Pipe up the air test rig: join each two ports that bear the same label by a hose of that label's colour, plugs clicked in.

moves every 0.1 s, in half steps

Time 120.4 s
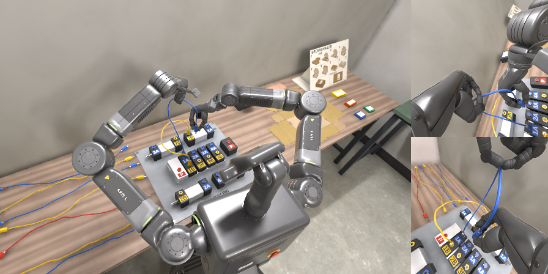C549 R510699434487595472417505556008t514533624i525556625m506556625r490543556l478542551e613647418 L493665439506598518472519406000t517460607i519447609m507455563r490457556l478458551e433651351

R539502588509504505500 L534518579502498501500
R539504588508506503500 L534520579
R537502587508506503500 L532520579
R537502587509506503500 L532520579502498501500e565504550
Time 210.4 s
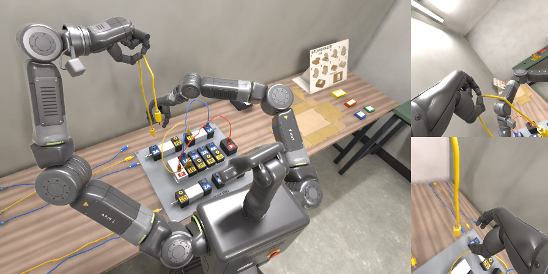C549 R469681420485595473413500549045t515517625i524577626m506576626r490540566l478539560e576637412 L468588390554575539439566456000t518462607i519447608m507455563r490457556l478458551e428634326

hold
hold
hold
R496500480503500499500t500502500i500499500m500499500
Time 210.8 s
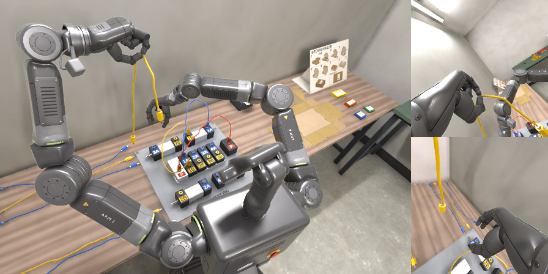C549 R469681420485595473413500549045t515517625i524577626m506576626r490540566l478539560e576637412 L468588390554575539439566456000t518462607i519447608m507455563r490457556l478458551e428634326

R489500458506500496500
R482502441508500494500e471466469
R479502438509500493500e466464463
R478498442
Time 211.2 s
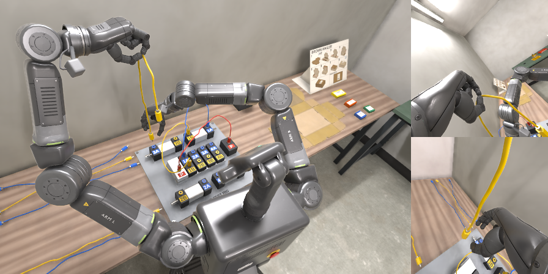C549 R465682408490597479413502549042t515518625i524576626m506575626r490540566l478539560e572631406 L468588390554575539439566456000t518462607i519447608m507455563r490457556l478458551e428634326

R479492450503500497500
R483488458
R485488465
R485490469e481504493
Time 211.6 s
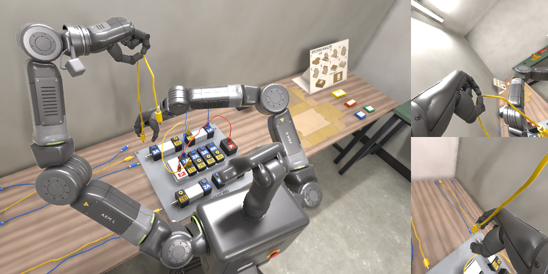C549 R461680400491597480413502549042t515519625i524576626m506575626r490540566l478539560e567628402 L468588390554575539439566456000t518462607i519447608m507455563r490457556l478458551e428634326

R488490475e484508499
R491492478e485510501
R495494483e489508500
hold
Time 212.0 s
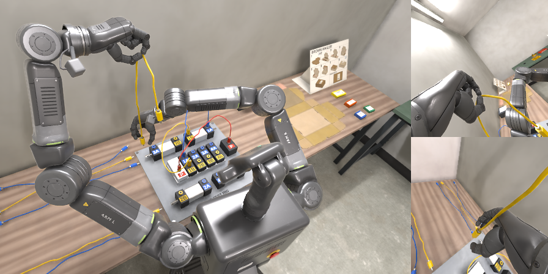C549 R458679396491597479413502549042t515519625i524576626m506575626r490540566l478539560e564630402 L468588390554575539439566456000t518462607i519447608m507455563r490457556l478458551e428634326

hold
R503496499
hold
hold
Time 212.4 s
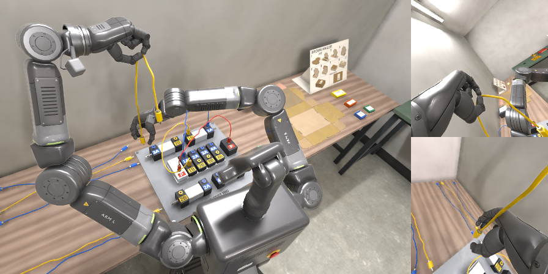C549 R458679396491597479413502549042t515519625i524576626m506575626r490540566l478539560e564630402 L468588390554575539439566456000t518462607i519447608m507455563r490457556l478458551e428634326

hold
hold
hold
hold
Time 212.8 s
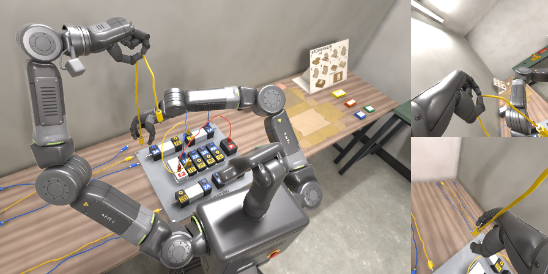C549 R458679396491597479413502549042t515519625i524576626m506575626r490540566l478539560e564630402 L468588390554575539439566456000t518462607i519447608m507455563r490457556l478458551e428634326

hold
hold
hold
hold
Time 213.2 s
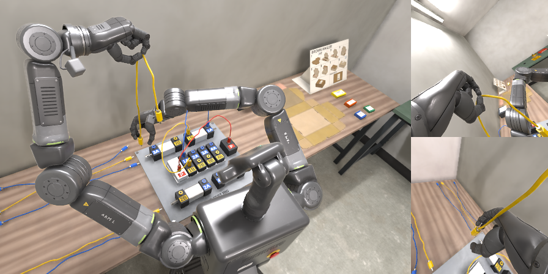C549 R458679396491597479413502549042t515519625i524576626m506575626r490540566l478539560e564630402 L468588390554575539439566456000t518462607i519447608m507455563r490457556l478458551e428634326

hold
hold
hold
hold
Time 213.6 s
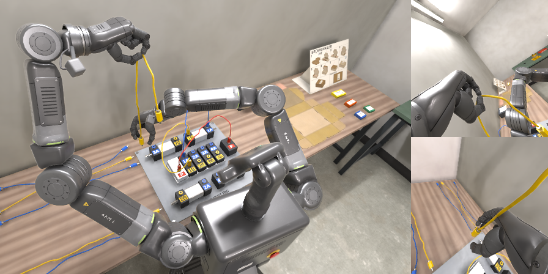C549 R458679396491597479413502549042t515519625i524576626m506575626r490540566l478539560e564630402 L468588390554575539439566456000t518462607i519447608m507455563r490457556l478458551e428634326

hold
hold
hold
hold
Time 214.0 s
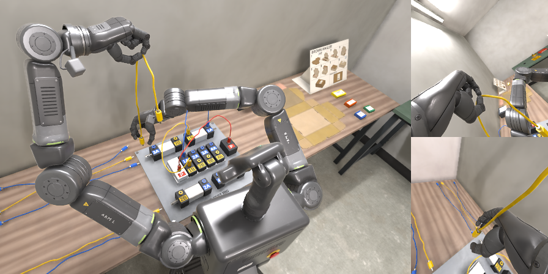C549 R458679396491597479413502549042t515519625i524576626m506575626r490540566l478539560e564630402 L468588390554575539439566456000t518462607i519447608m507455563r490457556l478458551e428634326

hold
hold
hold
hold
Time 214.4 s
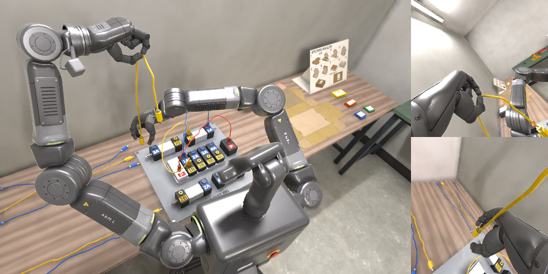C549 R458679396491597479413502549042t515519625i524576626m506575626r490540566l478539560e564630402 L468588390554575539439566456000t518462607i519447608m507455563r490457556l478458551e428634326

hold
hold
hold
hold
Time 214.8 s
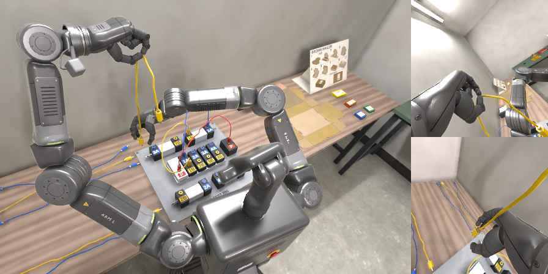C549 R458679396491597479413502549042t515519625i524576626m506575626r490540566l478539560e564630402 L468588390554575539439566456000t518462607i519447608m507455563r490457556l478458551e428634326

hold
hold
hold
hold
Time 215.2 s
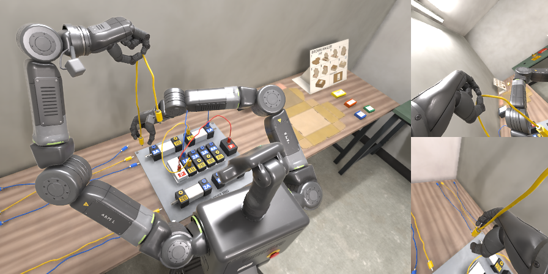C549 R458679396491597479413502549042t515519625i524576626m506575626r490540566l478539560e564630402 L468588390554575539439566456000t518462607i519447608m507455563r490457556l478458551e428634326

R502500501497500501500t500501500i500497500m500498500
R499500502t500505500i500493500m500494500e496516511
R499500504497500503500t500505500e495522515
R499500504497502503500t500505500i500493500m500494500e496518511
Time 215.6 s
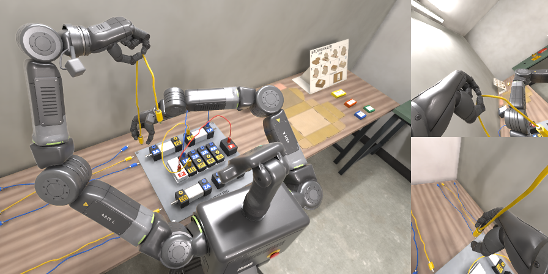C549 R458680396489597477413502549032t515523625i524569626m506570626r490540566l478539560e563632404 L468588390554575539439566456000t518462607i519447608m507455563r490457556l478458551e428634326

Rt500505500i500493500m500494500e495512507
Rt500505500i500493500m500494500
Rt500505500i500493500m500494500
Rt500506499i500493499m500494499
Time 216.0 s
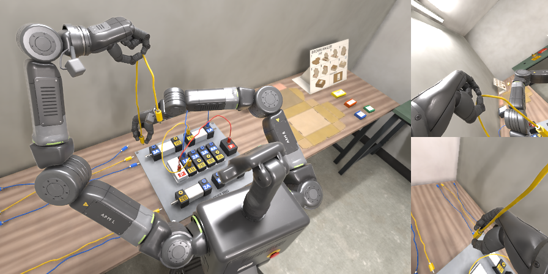C549 R457680397489597477413502550018t515528625i524561626m506562626r490540566l478539560e563634405 L468588390554575539439566456000t518462607i519447608m507455563r490457556l478458551e428634326

R503498499t500505499i500493499m500494499
Rt500505500i500493500m500495500
Rt500499500i500499500m500495500
Rt501507498i499497498m500498498r500500499l500500499
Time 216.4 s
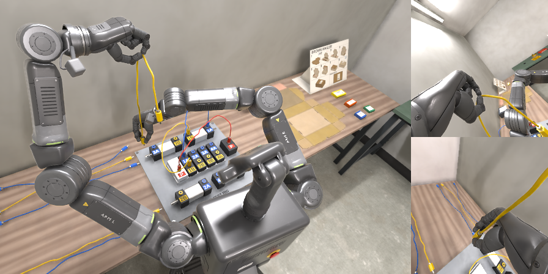C549 R457680397489597477413502550012t515530625i524556626m506557626r490540566l478539560e563634405 L468588390554575539439566456000t518462607i519447608m507455563r490457556l478458551e428634326

Rt502517494i498494496m500495496r500500497l501500497
Rt502521493i498492497m500494496
Rt501515496i498494498m500494498r500500497l501501497
Ri498493498r500500497l501501497
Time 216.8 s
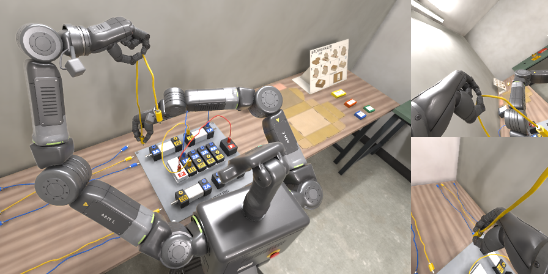C549 R457680397489597477413502550008t516534624i524556625m506559625r490540563l479539556e563634405 L468588390554575539439566456000t518462607i519447608m507455563r490457556l478458551e428634326

Rt500513496i498492497m500493497r500500497
Rr500500497l500500498
hold
Rr500501497l500500498
